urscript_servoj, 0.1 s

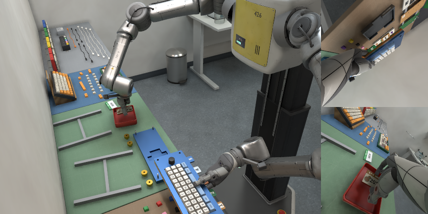R joints 75 44 -106 72 -105 83 -29, 597 -323 48, 0 0 -100, -18 -98 0, 26, tips 15 21 122, 17 78 124, 7 48 70, -11 45 62. L joints 33 65 -97 112 -59 -77 -48, 530 309 184, 87 -2 50, -50 0 87, 32, tips 26 -86 118, 33 -130 124, 6 -139 131, -21 -131 126. Torso joints 849. Base. Camera 826 830 854, -29 -77 -57, -92 39 -7
servoj([1.3016, 0.7598, -1.8568, 1.2626, -1.8283, 1.4416, -0.5023]) # right
rq_move(192) # right
set_thumb([0.015, 0.021, 0.122]) # right
set_index([0.017, 0.078, 0.124]) # right
set_middle([0.007, 0.048, 0.070]) # right
set_ring([-0.011, 0.045, 0.062]) # right
servoj([0.5753, 1.1353, -1.7005, 1.9530, -1.0222, -1.3419, -0.8460]) # left
rq_move(177) # left
set_thumb([0.026, -0.086, 0.118]) # left
set_index([0.033, -0.130, 0.124]) # left
set_middle([0.006, -0.139, 0.131]) # left
set_ring([-0.021, -0.131, 0.126]) # left
set_torso([0.849])
set_base([0.000, 0.000, 0.0000])

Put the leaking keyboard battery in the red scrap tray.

servoj([1.2771, 0.7357, -1.8586, 1.2252, -1.8379, 1.4234, -0.5064]) # right
rq_move(229) # right
set_thumb([0.015, 0.026, 0.121]) # right
set_index([0.017, 0.073, 0.122]) # right
set_middle([0.007, 0.047, 0.070]) # right
servoj([0.5754, 1.1347, -1.6987, 1.9521, -1.0269, -1.3449, -0.8428]) # left
rq_move(214) # left
set_thumb([0.031, -0.106, 0.097]) # left
set_index([0.030, -0.107, 0.132]) # left
set_ring([-0.019, -0.123, 0.130]) # left
